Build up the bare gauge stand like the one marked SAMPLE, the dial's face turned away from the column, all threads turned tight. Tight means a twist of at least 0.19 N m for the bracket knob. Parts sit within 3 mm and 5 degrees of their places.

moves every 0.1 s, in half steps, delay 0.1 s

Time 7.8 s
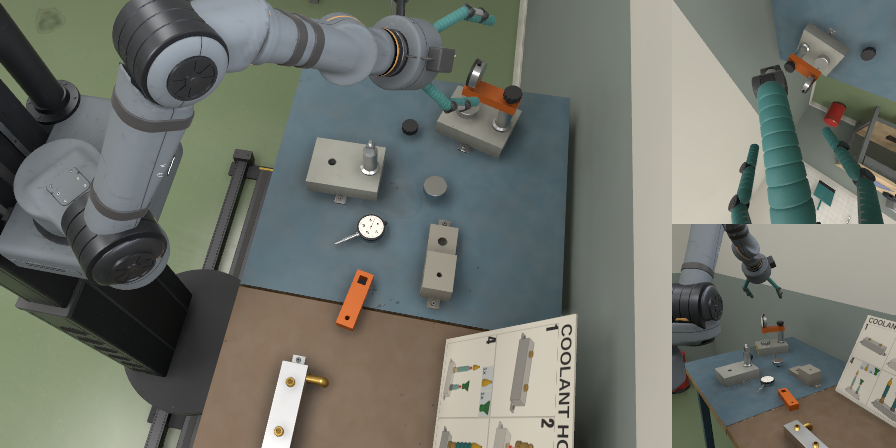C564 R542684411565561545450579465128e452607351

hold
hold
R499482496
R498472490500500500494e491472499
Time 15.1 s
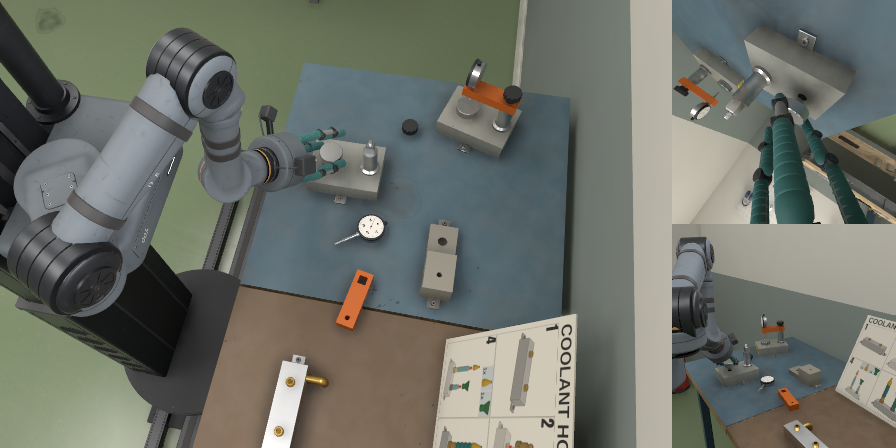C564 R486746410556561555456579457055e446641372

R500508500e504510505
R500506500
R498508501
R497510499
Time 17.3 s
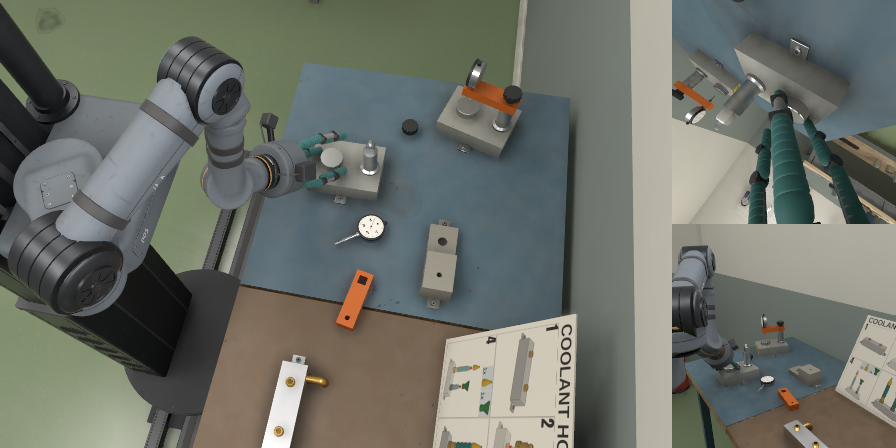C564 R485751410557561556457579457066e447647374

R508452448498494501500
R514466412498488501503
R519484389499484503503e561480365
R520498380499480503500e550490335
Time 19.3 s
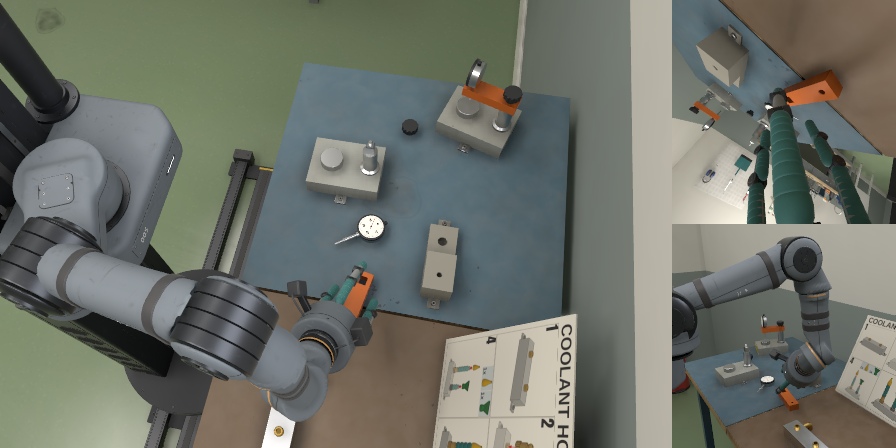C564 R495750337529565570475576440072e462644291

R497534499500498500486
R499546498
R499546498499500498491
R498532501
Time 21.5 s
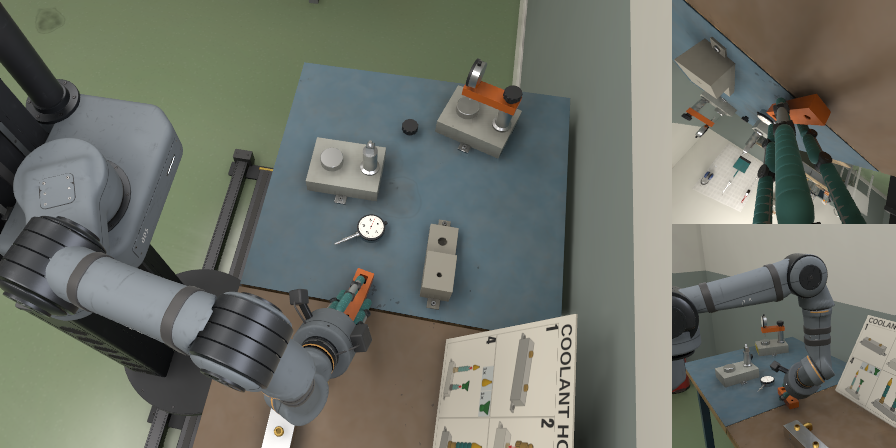C564 R495757337530565570475576440040e465653289

R502412518502542512500e462404542
R502414540497552514500
R501424559490552514500
R502444574484546510500
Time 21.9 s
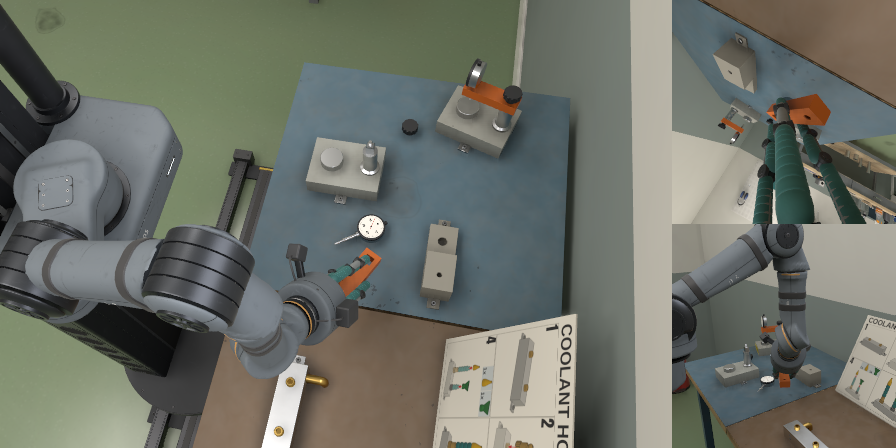C564 R496737344546572552447569452040e456625307

R501460583480538503500
R499470579478530498500
R499478573479524491500e433480619
R500482575482520485500e429496603
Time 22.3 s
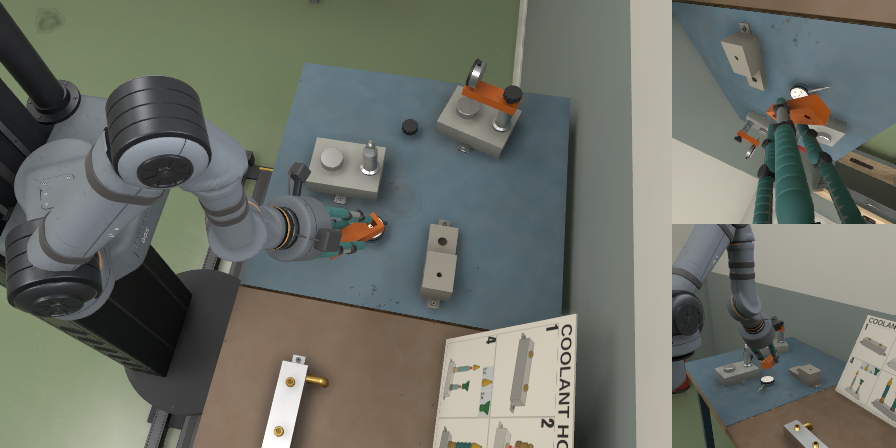C564 R496731359555578530436563455040e449615331

R499480577486522486500e450500602
R501480578488524485500
R504482580490526484500
R501482585498536484500
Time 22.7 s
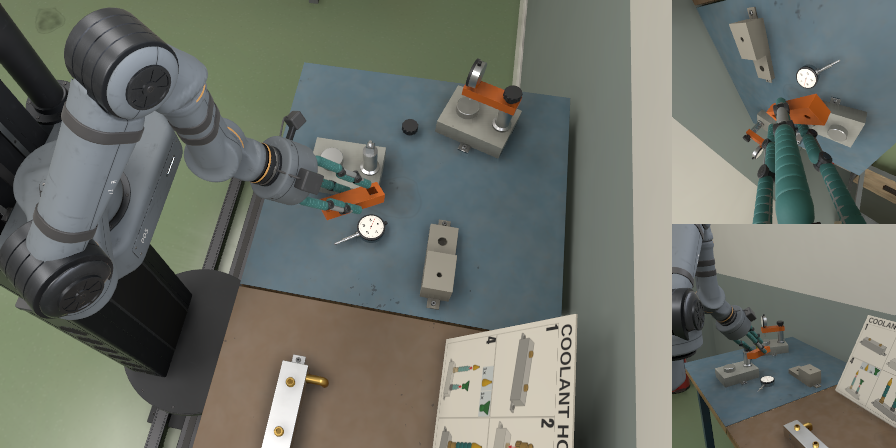C564 R496726377568573509435565461040e435615359

R498478592508544482500e483526617
R497480597519552482500e496520621
R500484598527556486500
R498498588527546492500
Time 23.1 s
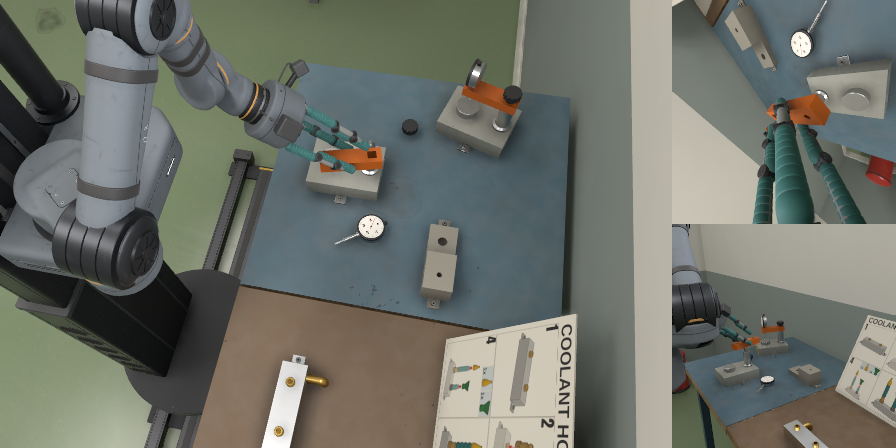C564 R496722397575565489434575496040e433620382

R495508568522532496500
R497510537514516497500
R501510515
R503508503
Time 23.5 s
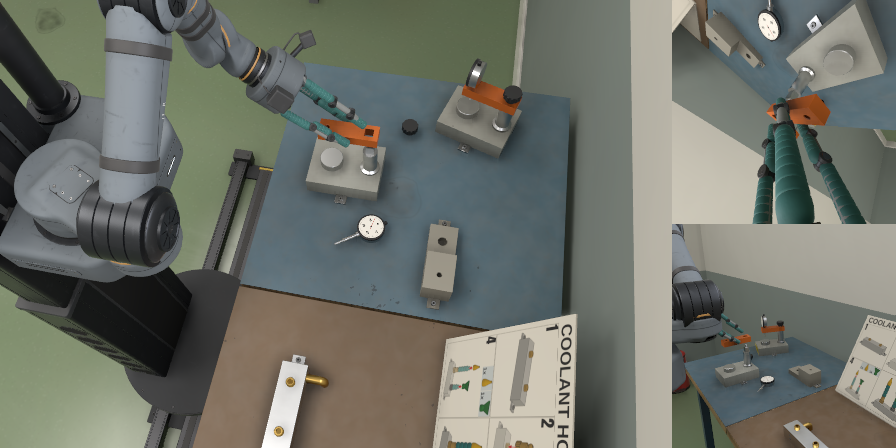C564 R495723406575565484437576513040e434624390

hold
hold
hold
hold
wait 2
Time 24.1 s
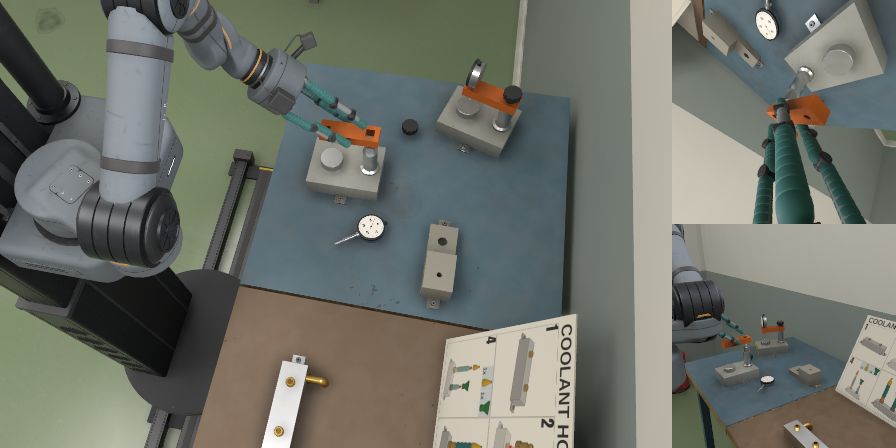C564 R496724407575565485437576513040e434625390

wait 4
R500502500
R500506500
R501508502
R501508502501500502500
R499508503
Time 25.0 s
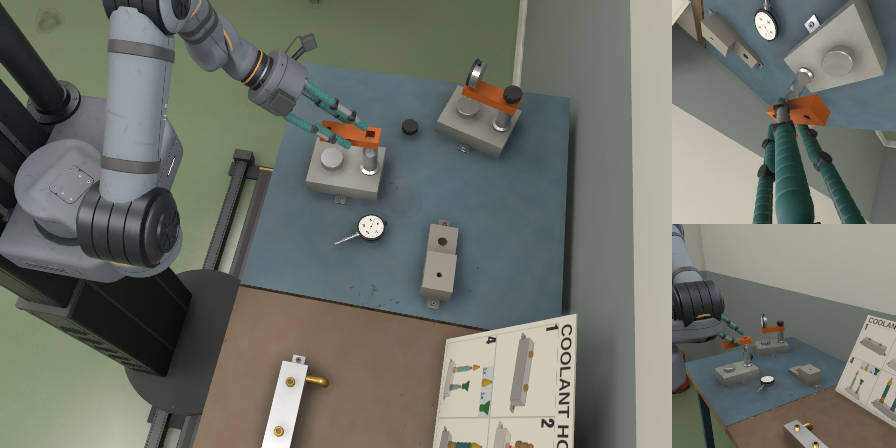C564 R496726407575565485437576513040e434626391

R498508501
R500508500
R500508500
R500508500
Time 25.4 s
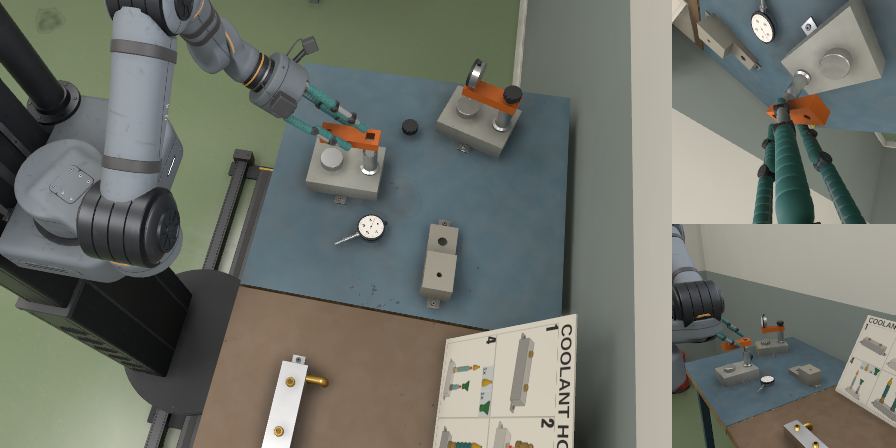C564 R496728407574565485436576514040e435627391

R500510500
R500510500
R500510500
R498510501
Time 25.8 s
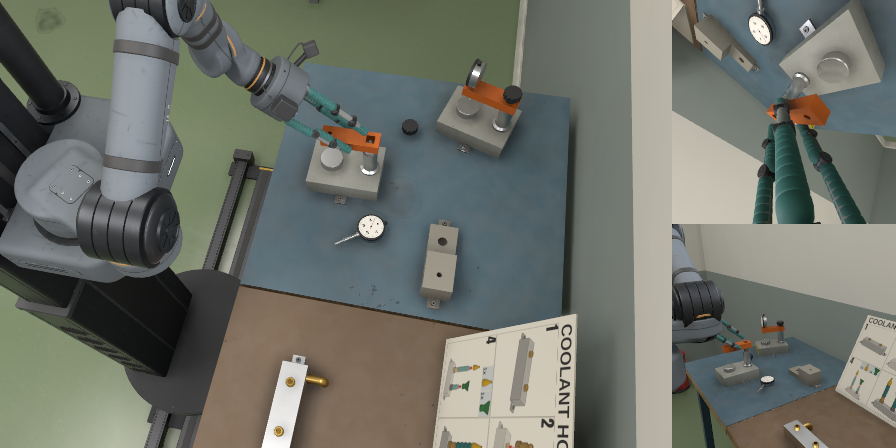C564 R496730407574565485436576514040e435629393

R498510501
R498510501
R500510500
R500510500
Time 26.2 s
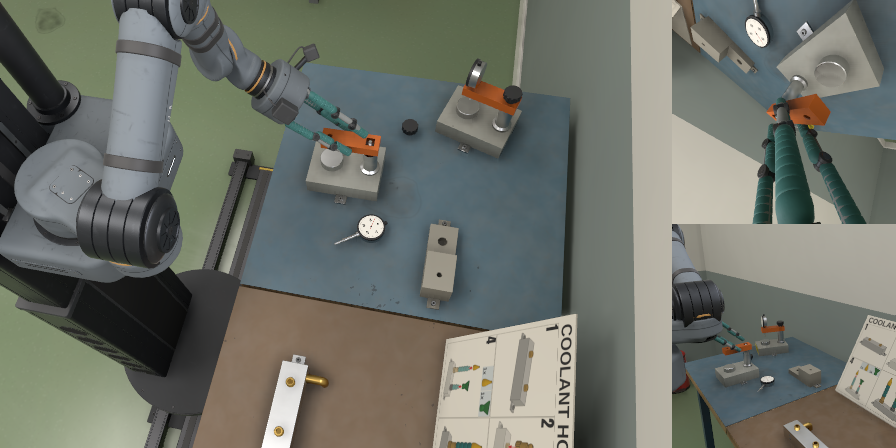C564 R496732407574565485436576514040e435631394

R500508500
R500508500
R498508501
R498506501
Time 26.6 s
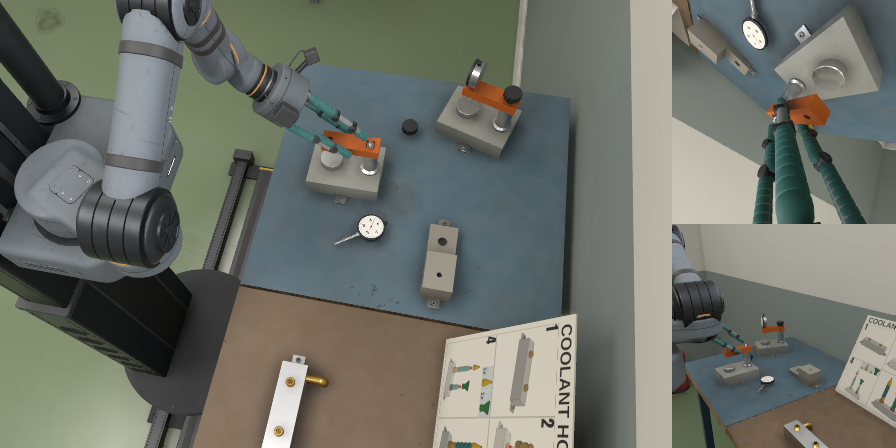C564 R496735407574565485436576514040e435633395

hold
hold
hold
R500502500501500502511
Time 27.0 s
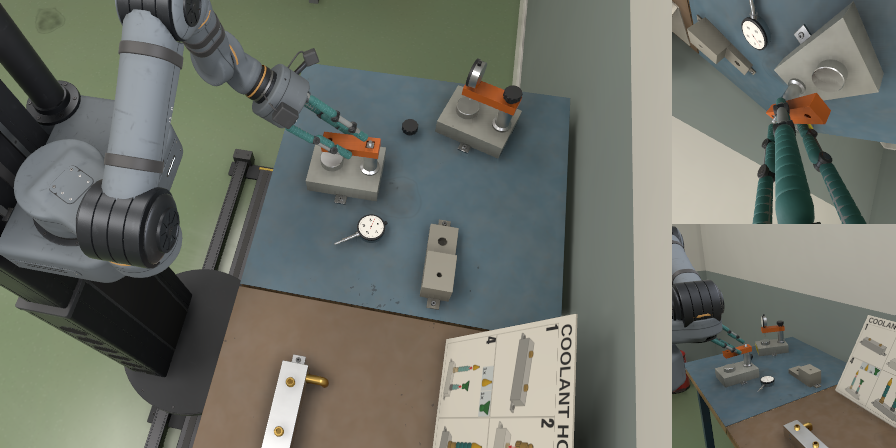C564 R496735407575565485437576513040e435633395

R500502500501500502514
R500500500
hold
R499500498
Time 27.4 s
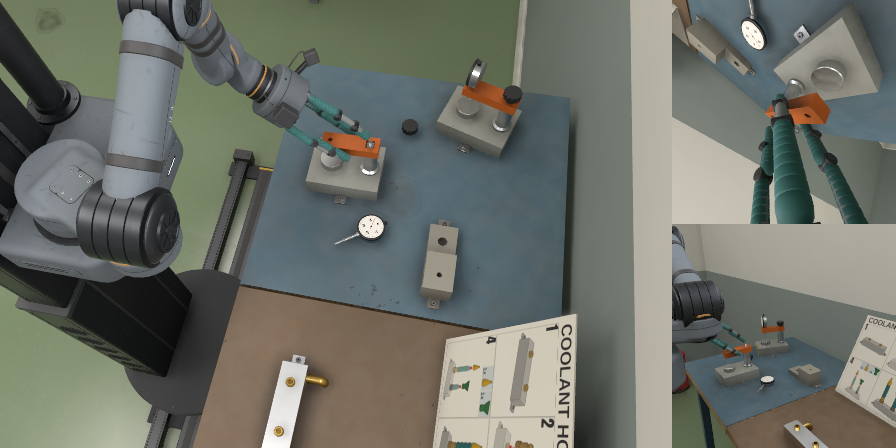C564 R496735407574565485436576513054e435633395

hold
hold
R500476500
R503450503499496503500
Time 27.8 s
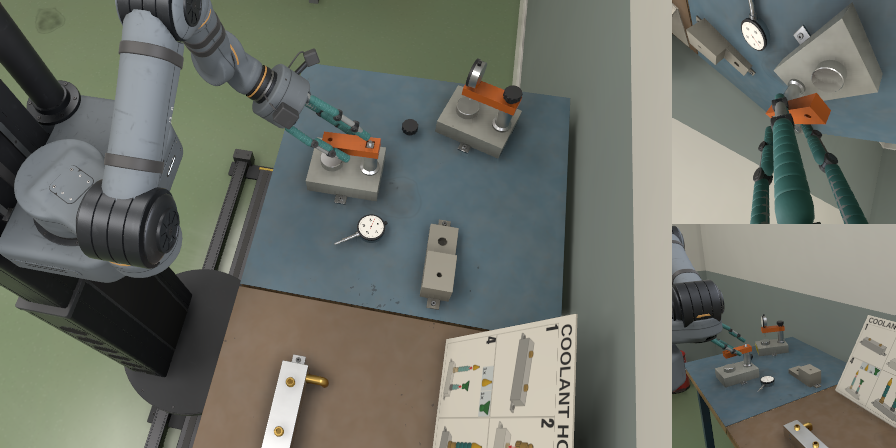C564 R496735407574565485436576513054e435633395

R514444514495476510503
R526452524490452519504
R537470531485438523500
R541490536482430520500
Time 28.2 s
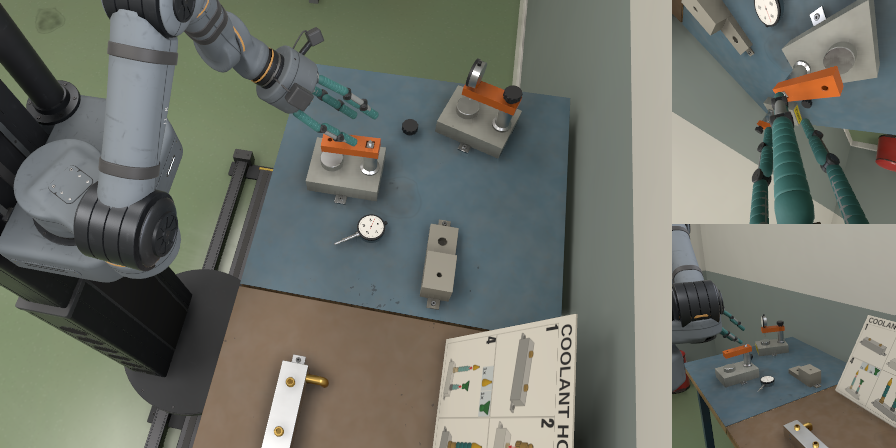C564 R500723411569572499428569493058e437621385

R538502539480424516500
R535508536479420512500
R531510531477420508500
R530512529478418504504
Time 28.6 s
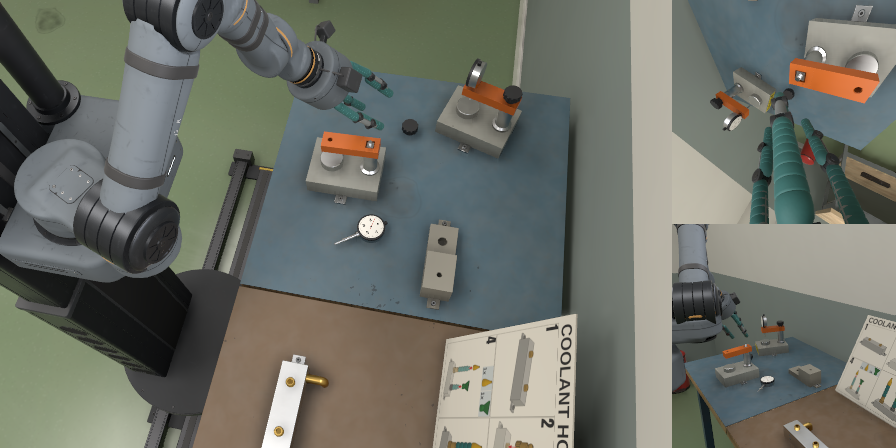C564 R508724418554581522440556443058e448615376

R528514530479416501500
R527514526478416498505
R526514524479416495500
R526516524480414492500
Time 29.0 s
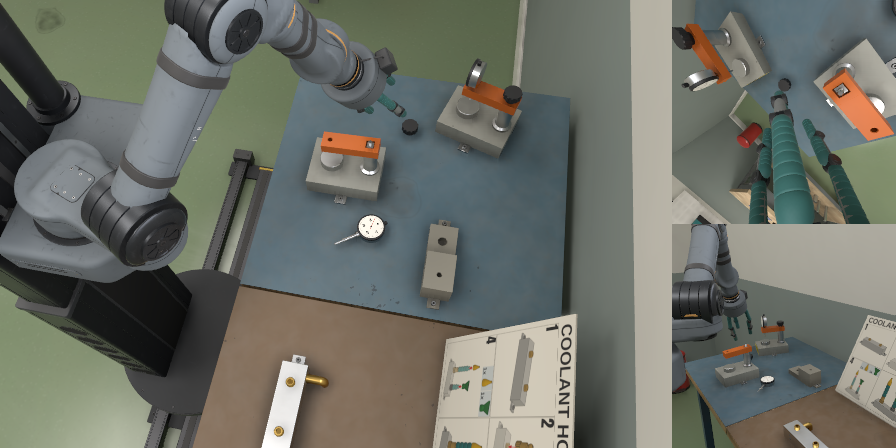C564 R513727424535587536488542410063e459617373

R525516523479414491500
R524518519481416488500
R523520521480416486500
R520522520477414485503
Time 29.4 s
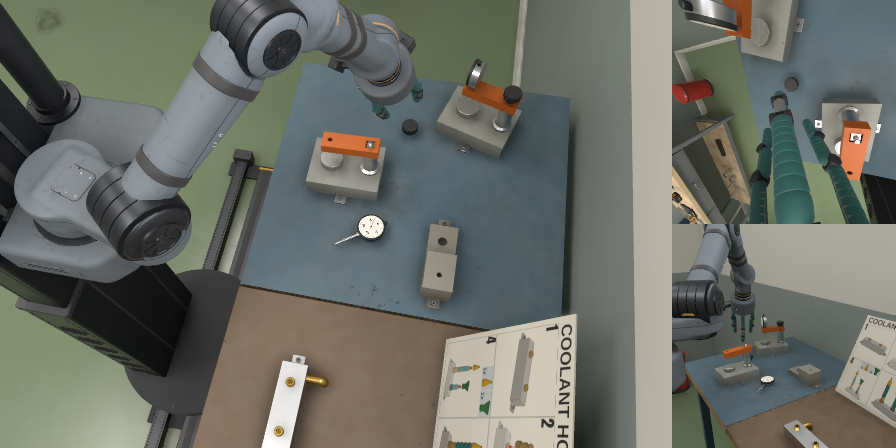C564 R519731428517591538549526417063e470624373

R520524518476414486500
R521526516476416486504
R518530515476418486500
R517534513472420487500
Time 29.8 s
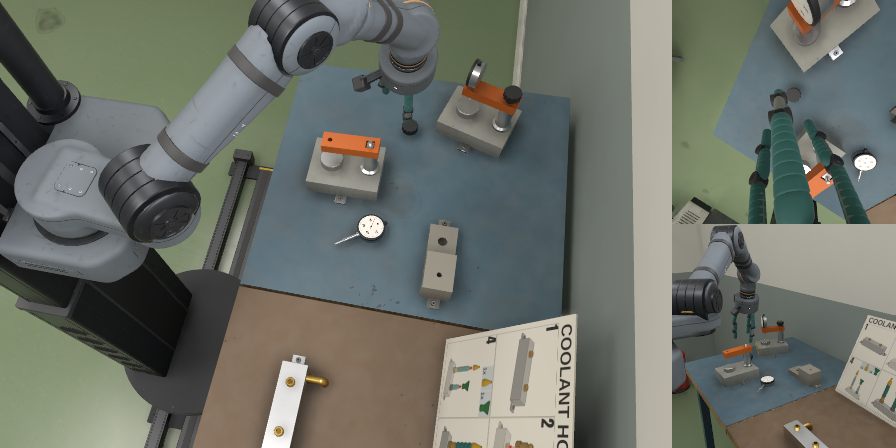C564 R524737432503597525595505469068e480636384

R515540512471422490500
R512546510469426492500
R508550504475442494500
R503546501482460496503
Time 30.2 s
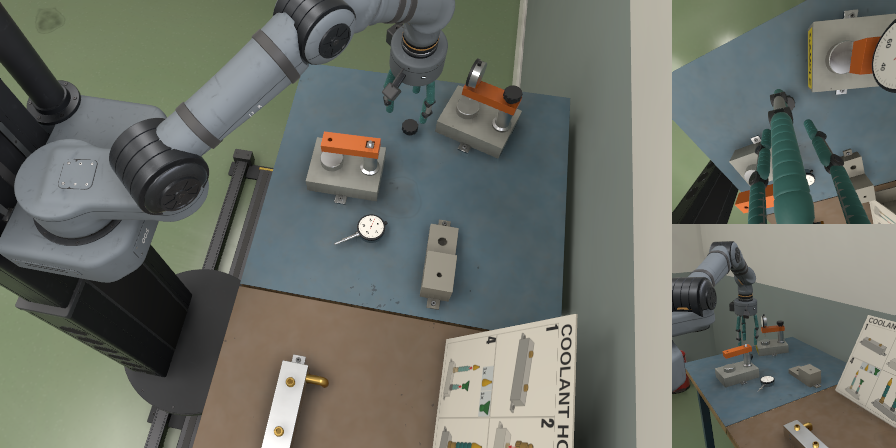C564 R527746434499600507598500519068e484645396

R502532499490480495503
R500518500497494497500
hold
R500502500
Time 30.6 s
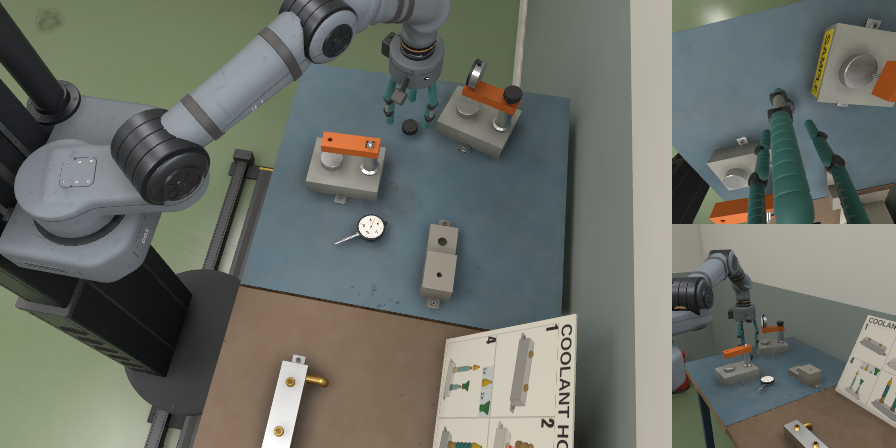C564 R527752434500600500595500532071e485652402

hold
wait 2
R502516499500500500492
R506534498500498500483
R508546499
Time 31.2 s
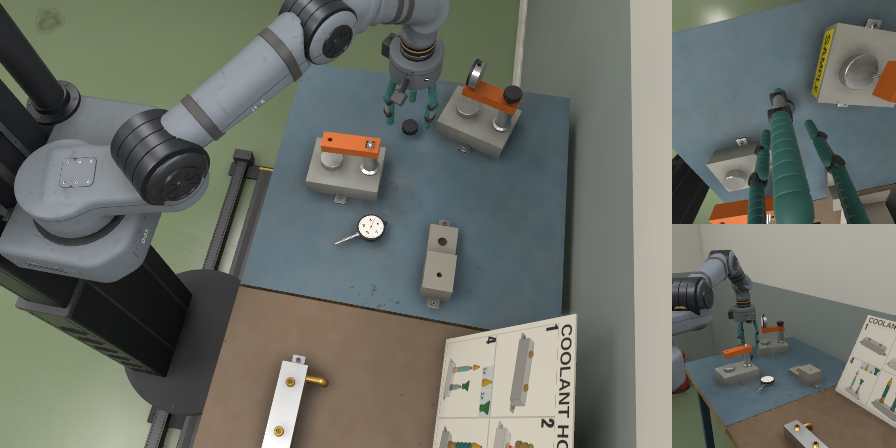C564 R527753434500600500595500532071e485653402

R506546500500500500485
R503536501
R502520499
hold
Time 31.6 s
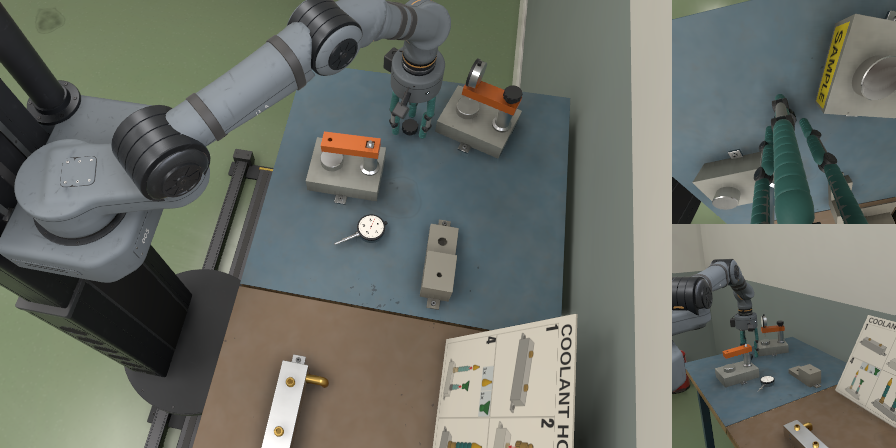C564 R528763433500600500595501532052e487660403

R500502500
hold
hold
R500500500500500500470
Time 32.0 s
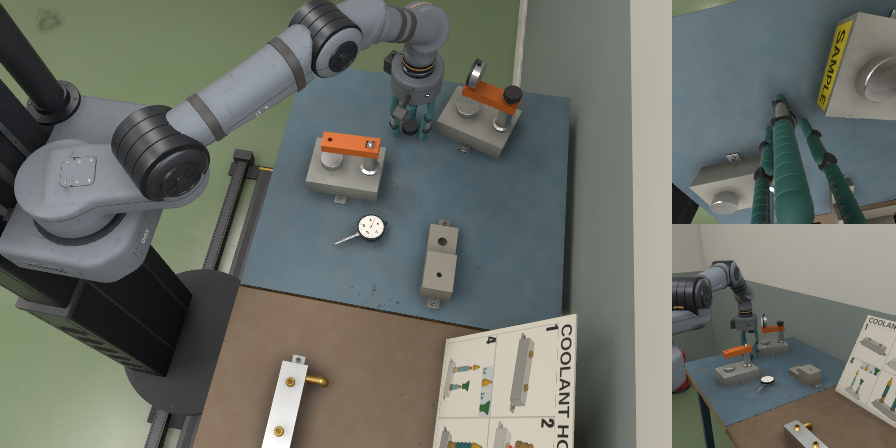C564 R528763434500600500595500532052e487661403

R500500500500502500500
hold
hold
hold
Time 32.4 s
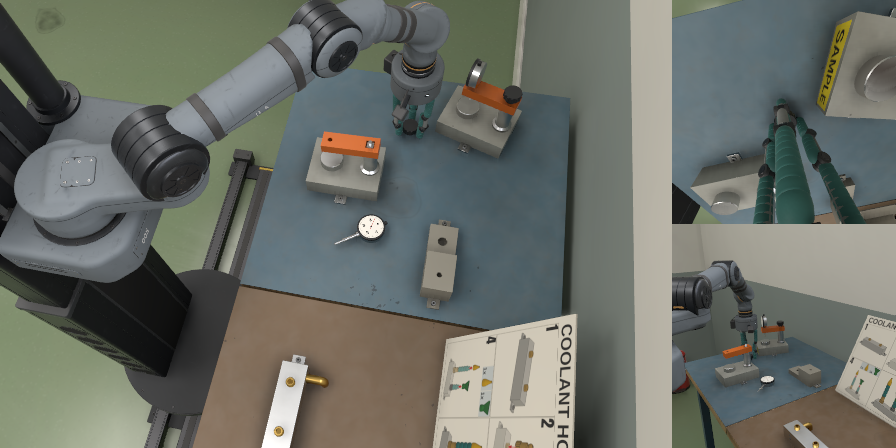C564 R528763434500600500595500531036e487661403

hold
hold
R500474500
R499444498500496500500
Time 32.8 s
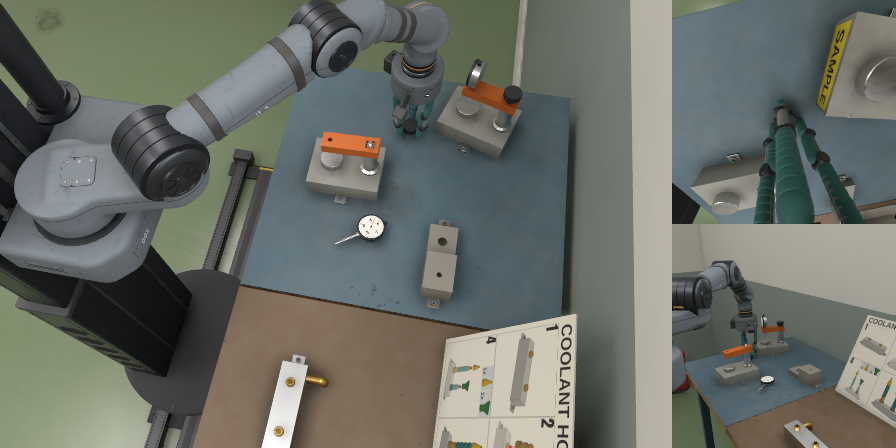C564 R528763433500600500595500531034e487661403

R493416492500476500500
R486402484500452500500
R476404468500436500500
R464414456498426501500
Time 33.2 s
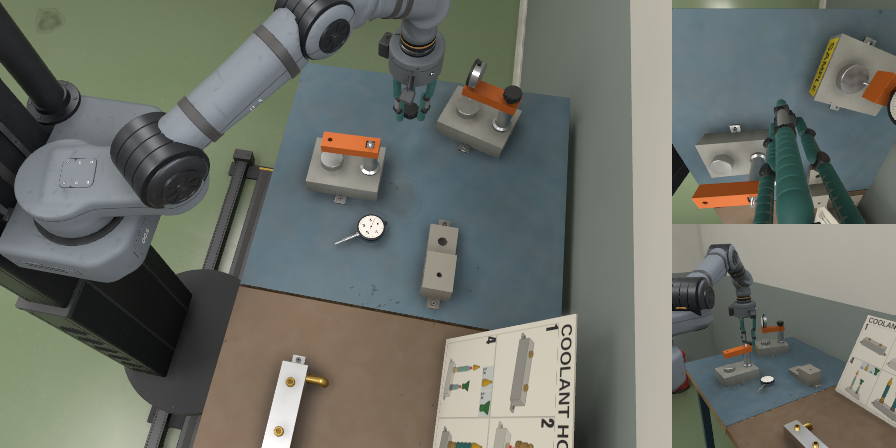C564 R526744431501600501584498554034e484647400

R454428444498420501500
R447440436496418501500
R441450428497420503500
R438458425497426503500
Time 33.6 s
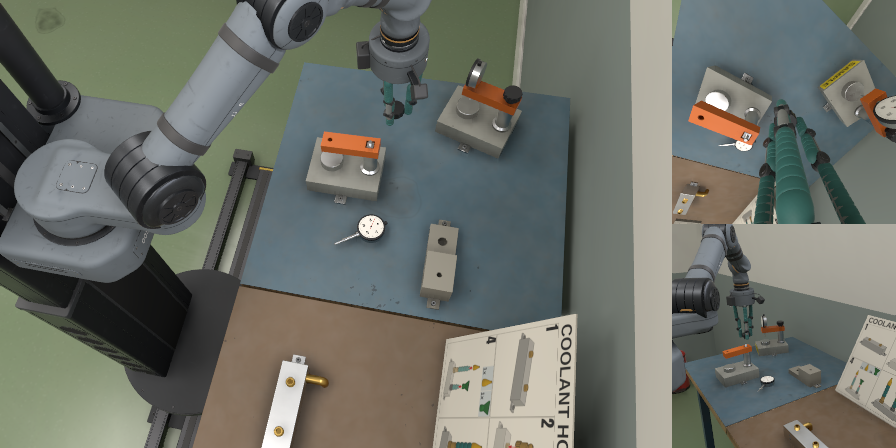C564 R514728417501600501532499595034e473625384

R445474431499444503500
R456490444499466503500
R474502469499484503500
R492510490
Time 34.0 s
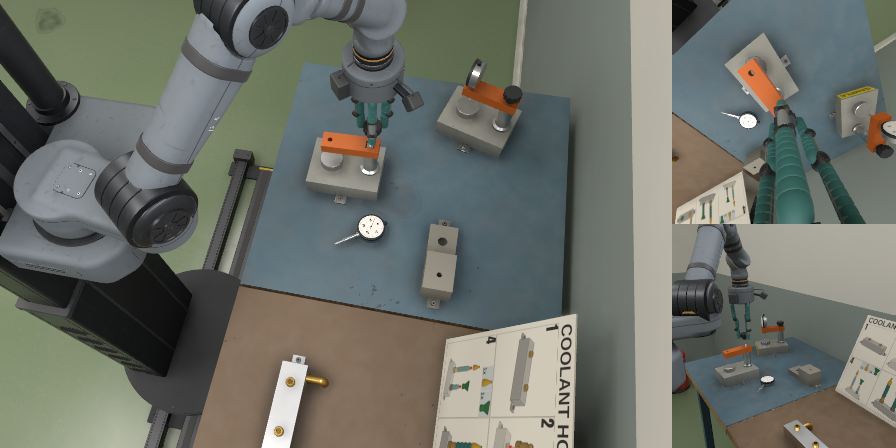C564 R505724405501600501504499600034e467617375

hold
R501504502
hold
hold
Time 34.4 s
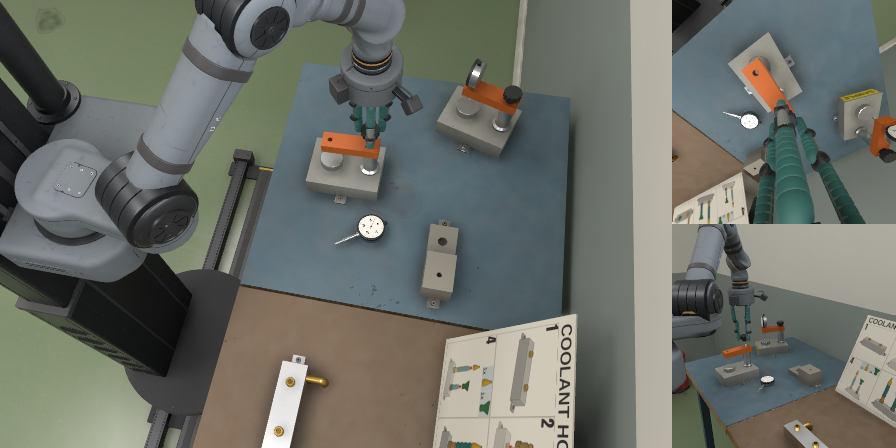C564 R504726405500600501503499600034e467617375

hold
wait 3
R501502497
R501506497498500501500
R501506497
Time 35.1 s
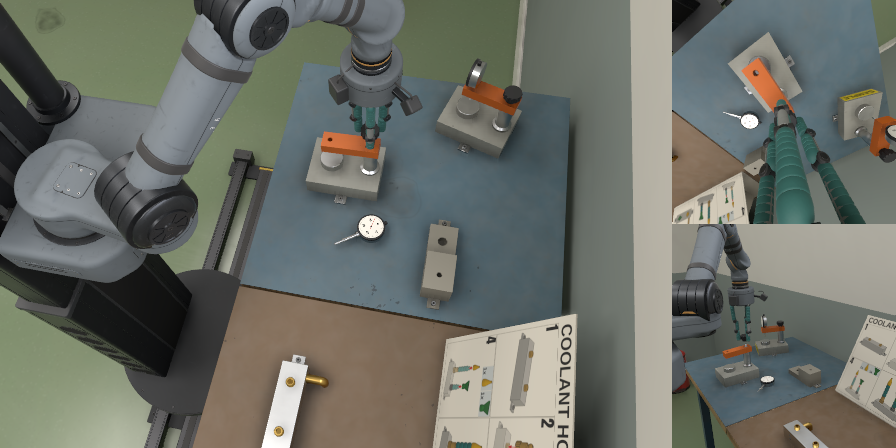C564 R504726405500600501503499600034e467617375

R501506497
R501508497
R499510498
R500510500
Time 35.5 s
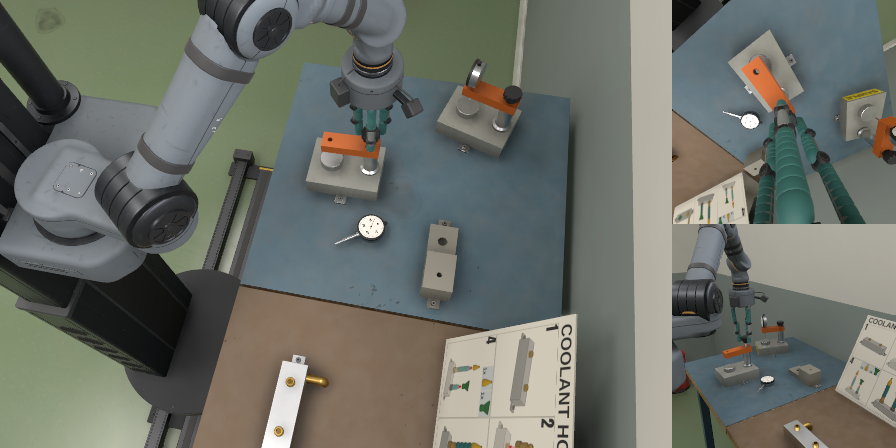C564 R505727404500600500503500600034e468618375

R500508500
R500508500
R500506500
hold
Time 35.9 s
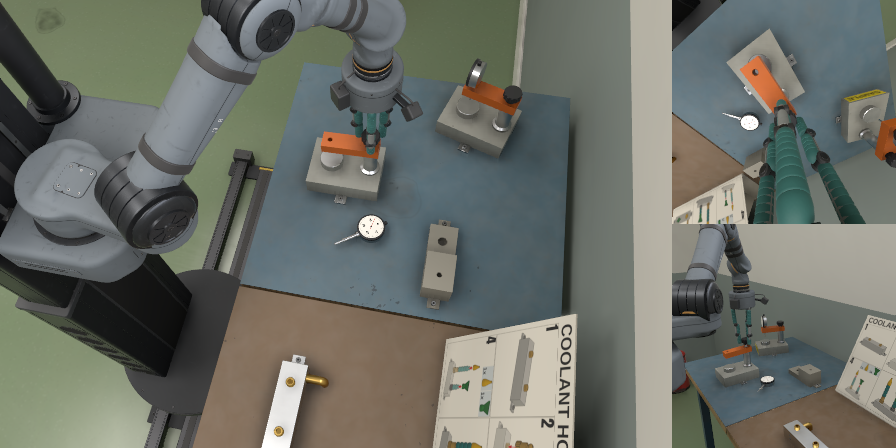C564 R505730404500600500503500600034e469619376

hold
R500500500
R500502500
R500504500
R500504500
hold
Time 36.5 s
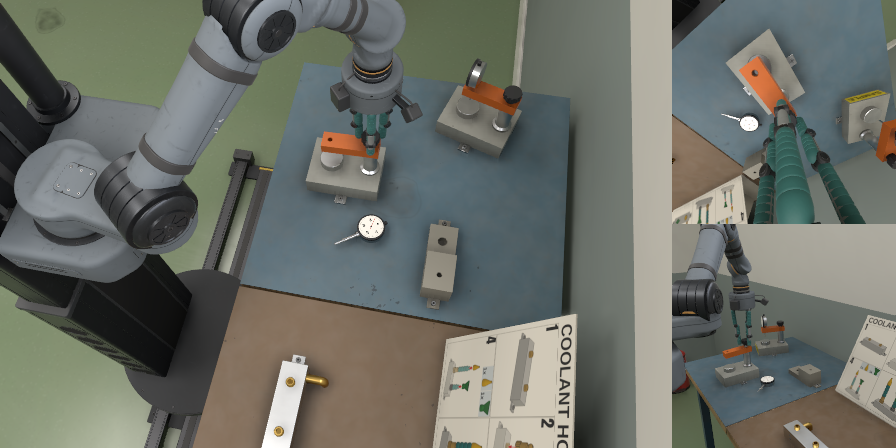C564 R505730405500600500503500600034e469620376

hold
R500502500500546500500
R500502500500594500500
R500502500500610500500
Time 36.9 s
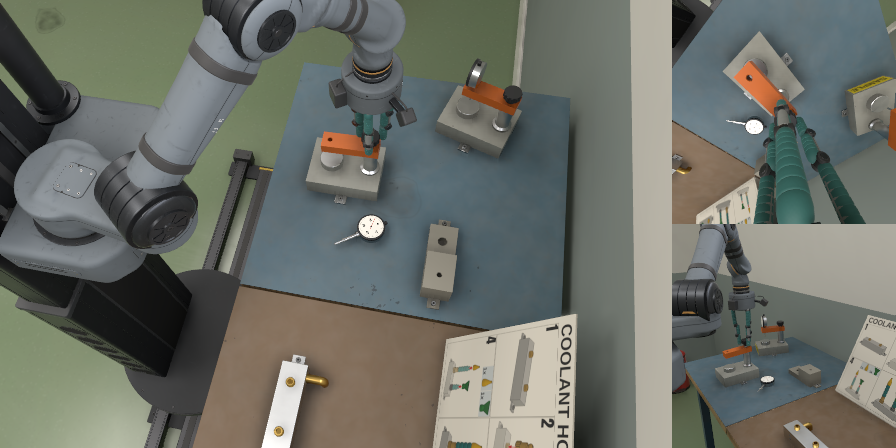C564 R505730405500600500527500596034e469620376

R500502500500612500500
R500502500500612500500
R500502500500612500500
R500502500500612500500e499506496
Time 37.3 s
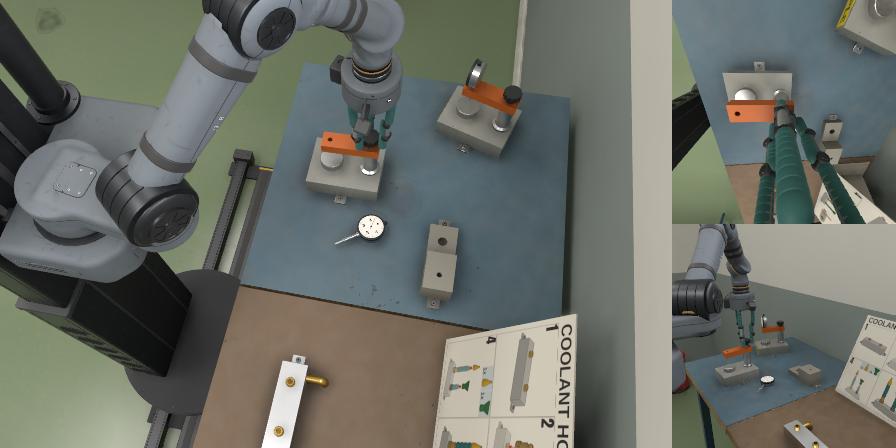C564 R505730405500600500590500543034e469619377

R500502500500610500500
R500502500500610500500
R500502500500612500500
R500502500500612500500
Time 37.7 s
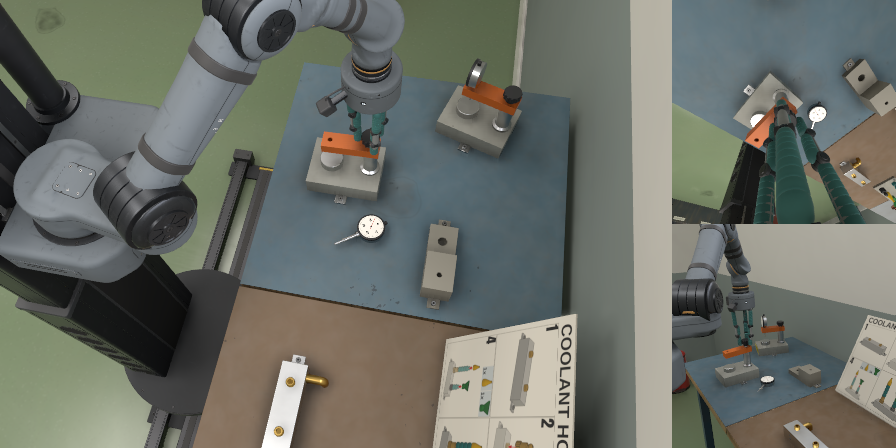C564 R505730405500600499592499461034e469620376

R500502500500612500500
R500502500500612500500
R500502500500612500500
R500502500500612500500
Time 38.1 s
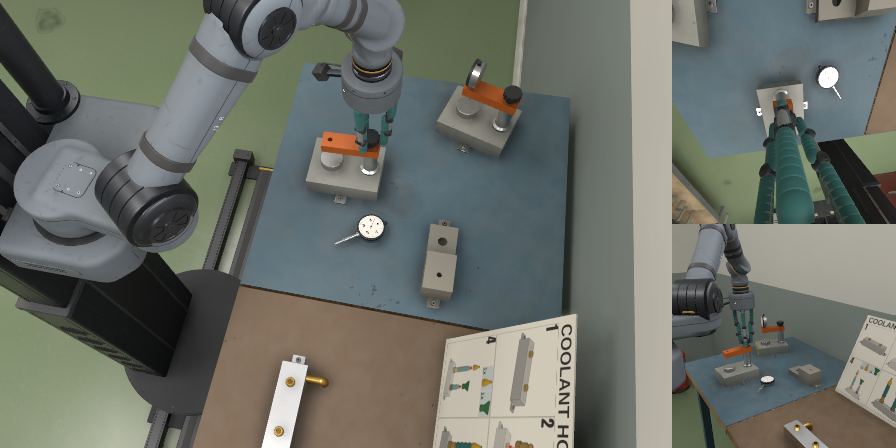C564 R505730405500600499531499405034e469620377

R500502500502610499500
R500502500502610499500
R500502500500612500500
R500502500500612500500
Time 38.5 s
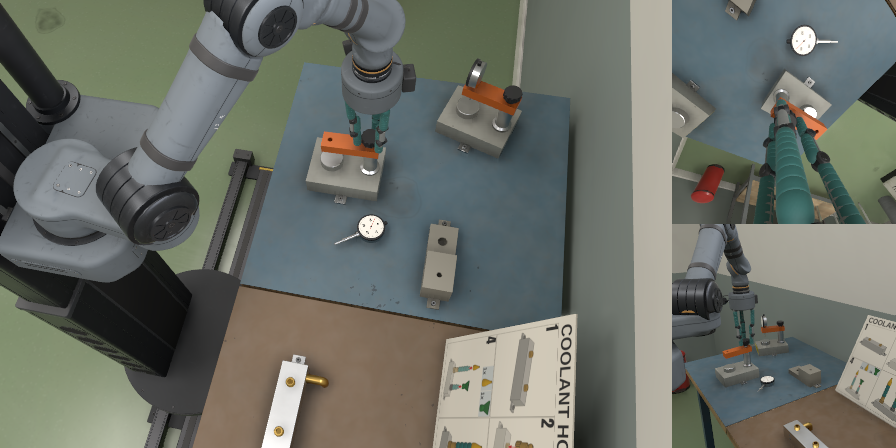C564 R505730405500600499449499414034e469619377

R500502500500612500500
R500502500500612500500e499504496
R500502500500612500500
R500502500502610499500
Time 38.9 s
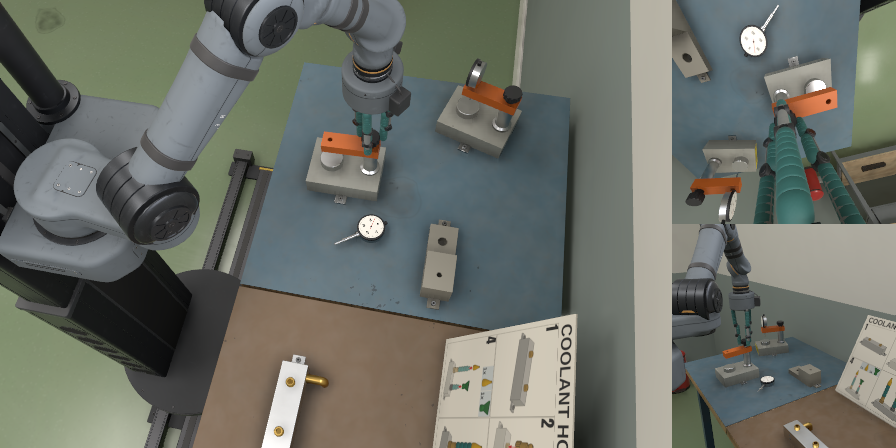C564 R505731405499600499402499482034e469619377

R500502500500610500500
R500502500500612500500
R500502500500604500500
R500502500500564500500
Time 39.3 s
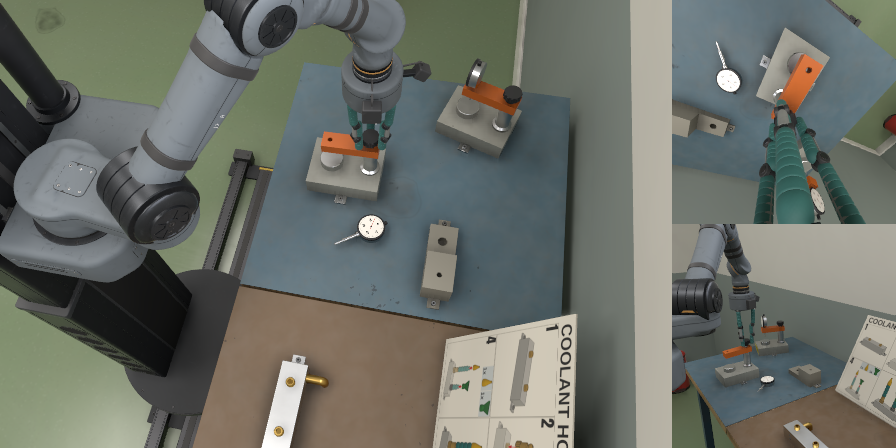C564 R505731405500600499421500561034e469619377

R500502500500522500500
R500502500500504500500
hold
hold
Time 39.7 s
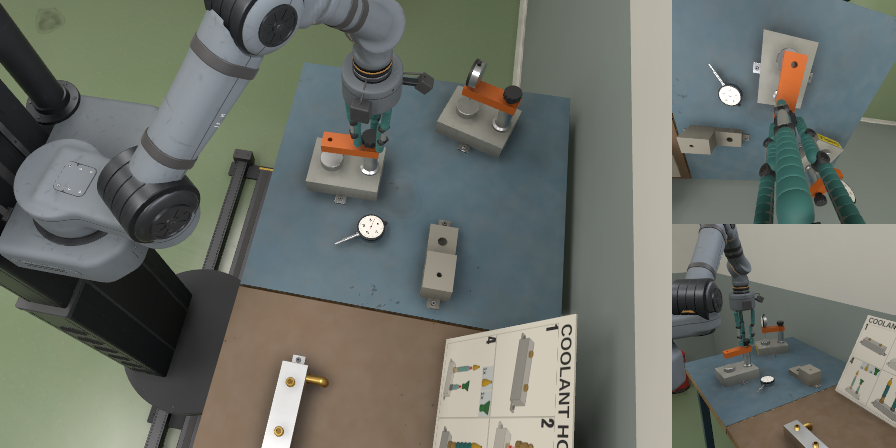C564 R505731405500600499434500575034e469619377

R500502500500498500511
R500502500500488500500
R500500500500448500500
R500498500500406500500
R500498500500386500500
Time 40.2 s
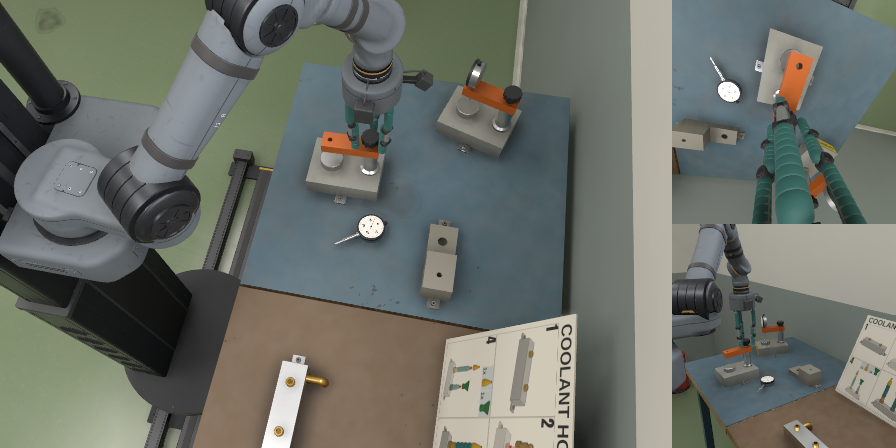C564 R505731405499600499422500563045e469619377

R500500500500384500500
R502500499500384500500
R502500499500384500500
R500500500500384500500
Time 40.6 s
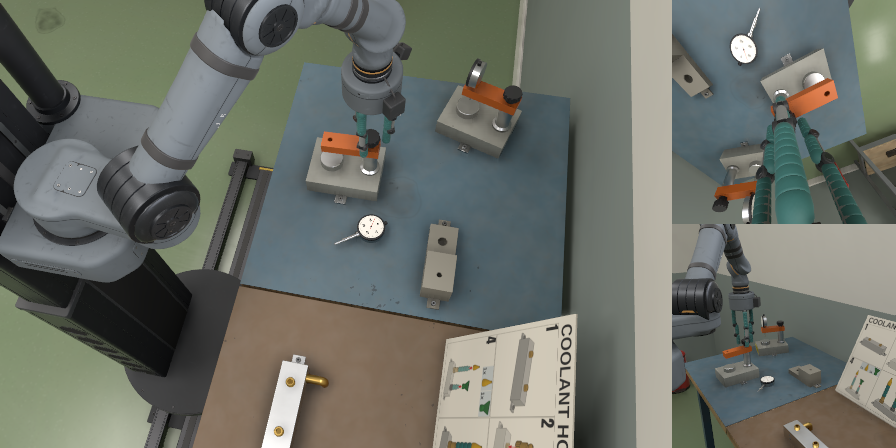C564 R505731404500600499402499481045e469619377

R500500500500384500500
R500500500500384500500
R500500500500384500500
R500500500500384500500
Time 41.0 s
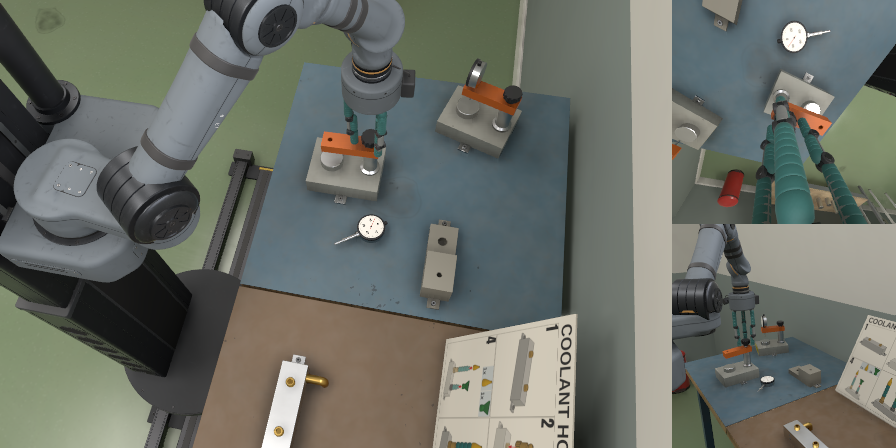C564 R505731404500600499453499412045e469619377

R500500500500384500500e497506492
R500500500500386500500
R500500500498386501500
R500500500498384501500
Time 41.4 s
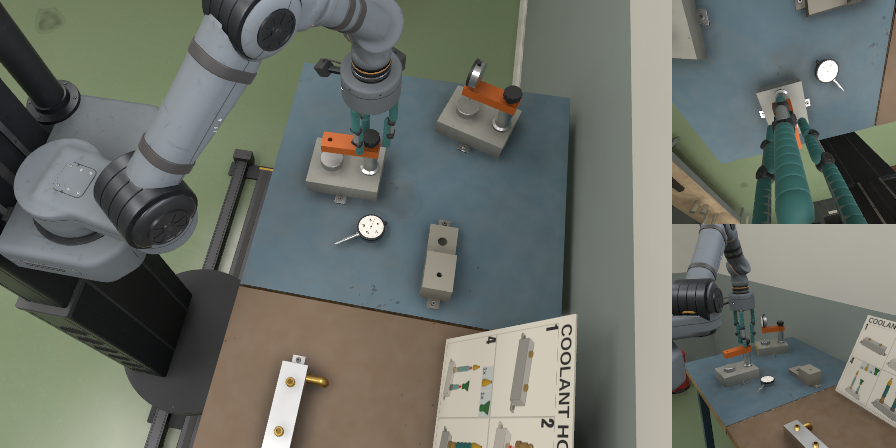C564 R505731404501600499538499408045e469620376

R501500502500384500500
R500500500500384500500
R499500498500384500500
R500500500498384501500
